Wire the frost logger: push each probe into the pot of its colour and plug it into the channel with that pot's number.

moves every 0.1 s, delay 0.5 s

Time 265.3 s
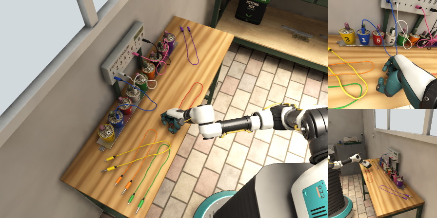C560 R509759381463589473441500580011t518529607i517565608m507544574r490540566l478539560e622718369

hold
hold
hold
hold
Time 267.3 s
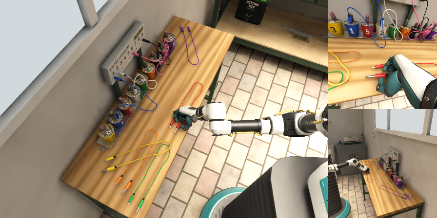C560 R517768384464589473441500581011t518529607i517565608m507544574r490540566l478539560e629724362

hold
R500502499t500505500i501495500
hold
hold
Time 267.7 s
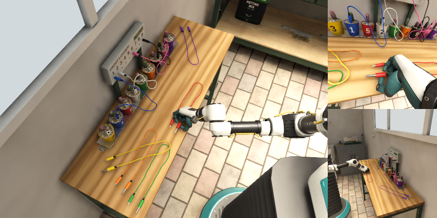C560 R516768384463589473441500580011t518529606i518565607m507544574r490540566l478539560e628724362

Rt499501500i499500500
Rt500505497i501493497m500500499r500500499l500500499
Rt501514492i503485491m500500497r500500497l501500497
Rt502522487i505479486
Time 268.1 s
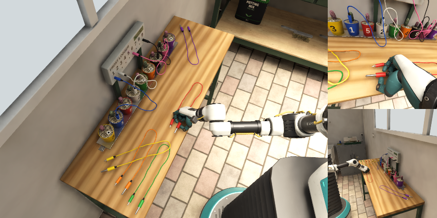C560 R516768384463589473441500580006t518532606i518562607m507544574r490540566l478539560e628725362

Ri504481488m500500497r500500497l501501497
Ri504481489m500500497r500500497l501500497
Rt502521488m500500497l500500498
Rm500500497r500500497l500500498
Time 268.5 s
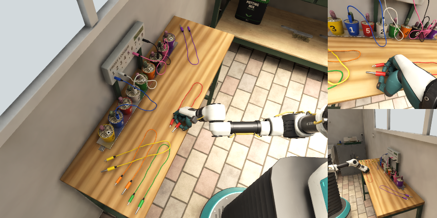C560 R516768384463589473441500581002t519534605i519558606m507544573r490540565l479539559e628725362

Rm500500497l500500498
Ri504481487m500500497r500501497l500501498
R500497500
R500488499t501520486m500500497l500501498
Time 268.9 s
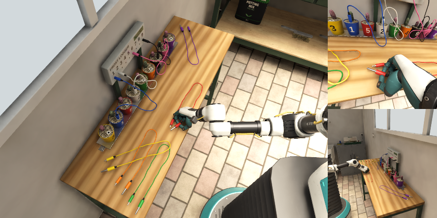C560 R516768384463589473441500581000t519535605i519558606m507544569r490540561l479539555e628725362

R498479499501499500500t501519487i504481488m500501498r499501499
R497474499503498500500t501515491i503485491m500501498r499501498l500501498
R494474499506496500500t500511494i502489494m500501498l500501498
R489475500511491501500t500508496i502491496r500501499
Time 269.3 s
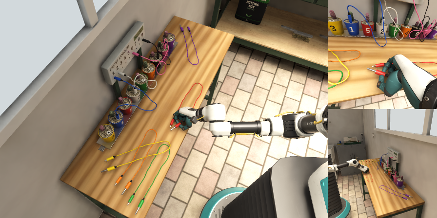C560 R517768384463589473441500581000t519536606i519558606m507544565r490541558l479541553e628725362

R485476501515487501500t500508495r500502499
R482476502518485502500t500509495
R480475502520483502500
R480476502522482502500
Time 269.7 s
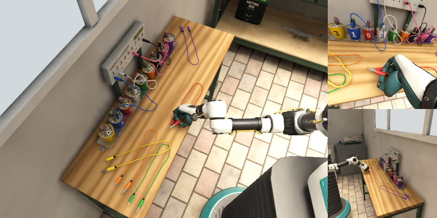C560 R515759384464590476438497579001t519535606i519558606m507545562r490542556l478542551e628723365

R480477502522482502500t501512494i501489494m500500501r500500501l500500501
R481478501521483502500t502514492i502487492
R481479501521483502500t502516490i503485490
R481480502522482502500i503485491
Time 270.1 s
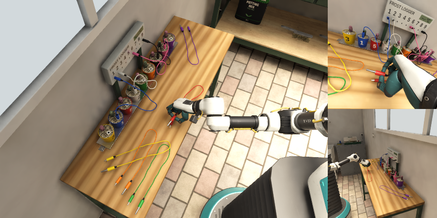C560 R508749386466593491423477560002t518535606i520558607m507545561r490543555l478542550e623723365

R481482503522482502500
R482483503521482502500t501518489i503484490
R481483502521482503500t502521487i504482488
R482485502522482502500t502521486i504481487
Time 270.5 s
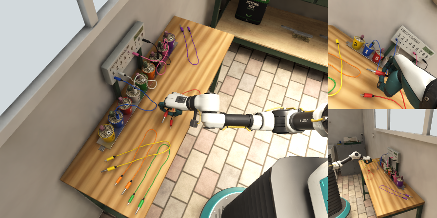C560 R500740388463592512413461529002t519535606i519557606m507545562r490543556l478542551e617723365

R482487503522482502500
R482488503522482502500
R482489503522482502500
R482490503522482502500
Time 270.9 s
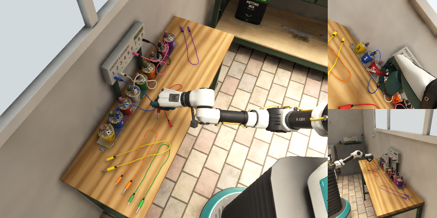C560 R491733390454584529411455492002t519535605i519557606m507545562r490543556l478542551e611722367

R482491504522482502500
R482492504521482502500
R482492504521482502500
R483493504522482502500
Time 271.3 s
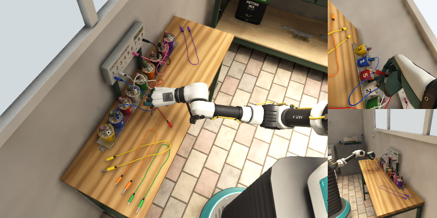C560 R483728392443572540419461456001t519535605i519557606m507545562r490543556l478542551e605719370

R481495506521483502500
R476498509519484502500
R470502512515488501500
R466508514508493501500
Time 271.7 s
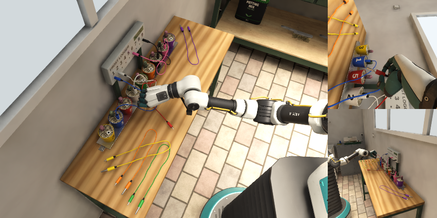C560 R474725394430557544436477427001t519535605i519557606m507545562r490543556l478542551e599715373

R470515512503497500500
R483519507t502523486i505479487
R494517502
R500508500t501522486
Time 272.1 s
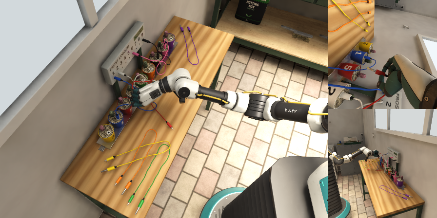C560 R463724399419543541454498411001t519535605i519557606m507545562r490543556l478542551e587709374

R502501499t501518490i504483490m500500499r500501499
Rt501514493i503486493r500501498l500501499
Rt500511494i502489494
Rr499500500l501500500
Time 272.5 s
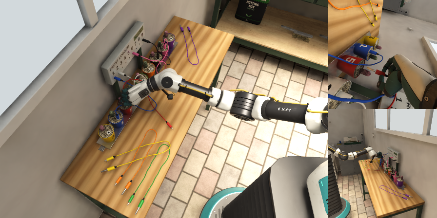C560 R454732402418542540456500410001t519536606i519557607m507545562r490543556l478542551e575703371

Rm500500501r500499501
R502496498
hold
hold
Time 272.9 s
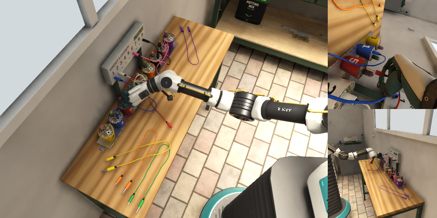C560 R454733403418542540456500410002t519535606i518557608m507545561r490544555l477543550e575703371

hold
R502499499499500502500
R502500499497500504500
R502504500497500504500
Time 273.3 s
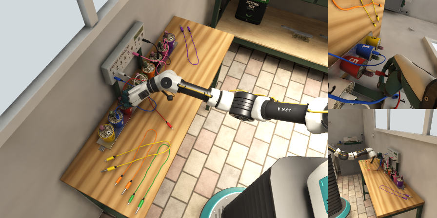C560 R455733402418542540456500410002t518535606i518557608m507545562r490543556l478542550e575703371

R502506500498500503500
R502507499
R502506498
R501506498
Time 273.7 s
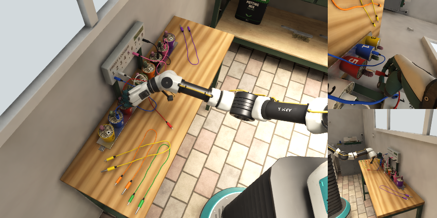C560 R455733402417541539456497410002t518535606i518557608m507545562r490543556l478542550e576703371

R501506499
R502508499
R502508499t501513493i503487493
Rt501516491i503485491
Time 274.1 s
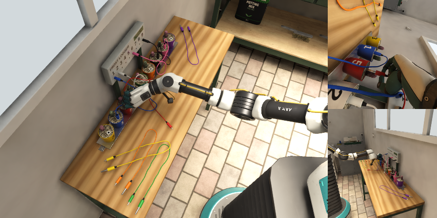C560 R455737403416539538456494410002t518535606i518557608m507545562r490543556l478542550e576703372

Rt502518490i504483490
Rt502520488i504482488
Rt503522486i505480486
R502500498t504526482i506476482
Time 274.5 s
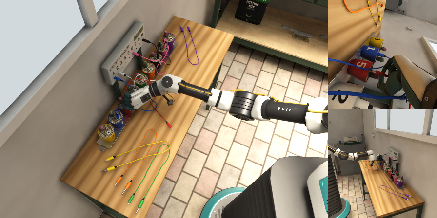C560 R455740403416539538456494410002t518535606i518557608m507545562r490543556l478542550e574702371

R502502498t504528480i506474480
R502505498t504528479
R501507498i507474479
R501508498
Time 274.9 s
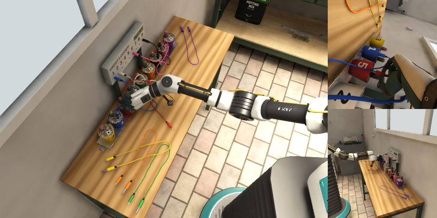C560 R455741403416539538456494410001t518535606i518557608m507545562r490543556l478542550e574702371

R502510498t504528479
R503513498
R503515498
R502514498
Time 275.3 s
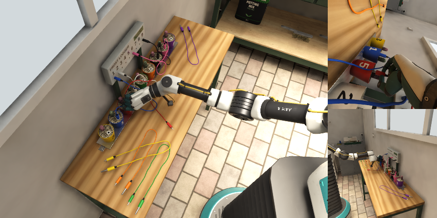C560 R455742403416539538456494410000t518536606i518558608m507545562r490543556l478542550e573702371

R502514498
R503514498
R503514497
hold
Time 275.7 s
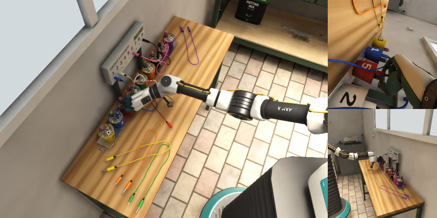C560 R455744403416538538456494410000t517537606i518558608m507545562r490543556l478542550e572700371

hold
hold
hold
R502505497500500499500t508526481
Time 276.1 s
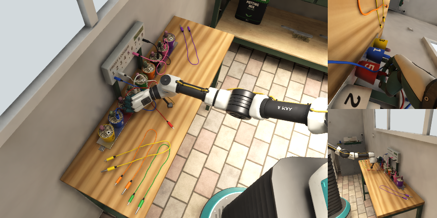C560 R455746403416538538456494410000t514537605i518558608m507545562r490543556l478542550e570698371

R503500497500500500500t507520487i505478485m500499502r500499502l500499501
R503499497t505506498i502492495m500498507r500499504l501498505
Rt503494501i499505499m500500508r500497507l501497508
Rt503491503i499507500m499501507r500498508l501498507
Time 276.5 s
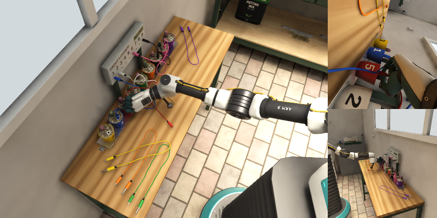C560 R455746403416538538456493410000t513537605i518559608m507545562r490543556l478542550e569698371

R503499497t503491502i499507500m499500506r500499505
R506496496t501496500i499505500m500499504r500500502
R512494494i500501500m500500501r500500501l500500501
R516492492m500500501r500500501
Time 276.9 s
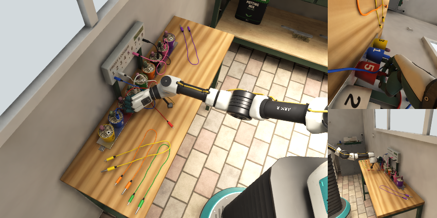C560 R455746403416538538456493410002t515535606i518559608m507544568r490541560l479540555e572701371

R518489491500500500500t499501499
R524487491498501497500i500499500
R530487490495502493500
R537493490490503488500
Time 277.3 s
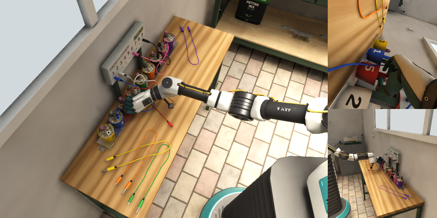C560 R457746402416538538456493410012t518528607i517566607m506544574r490540565l479539559e577704371

R541500491487504483500
R543504492485504480500
R543505492484504479500
R543506493484505479500
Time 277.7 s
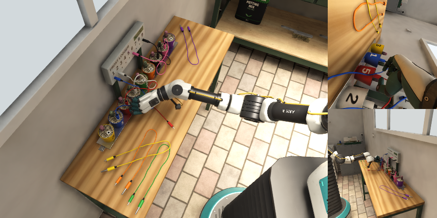C560 R467742398419544538455493411011t517529606i518566608m506544575r490540566l479539560e590711373

R543507493484505479500
R543507493484505479500
R543507493484504479500
R542507493484504479500
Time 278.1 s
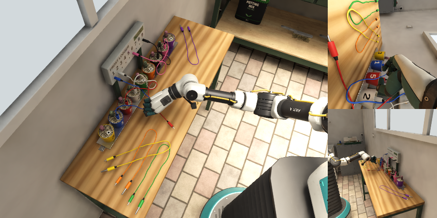C560 R488745394439574529446488417011t517529606i518565608m506544575r490540566l479539560e604712380

R542508493483505478500
R542508493484505479500
R542509494484504479500
R542509494484504479500
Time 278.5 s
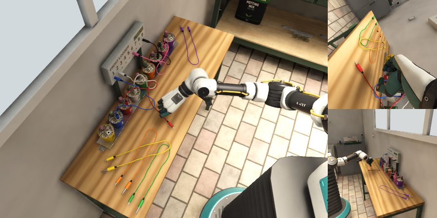C560 R505749392463592515438488423011t517529606i518565608m506544575r490540566l479539560e614705389

R542509495484504479500
R539508495486504481500
R534508495487504483500
R527506495490503486500
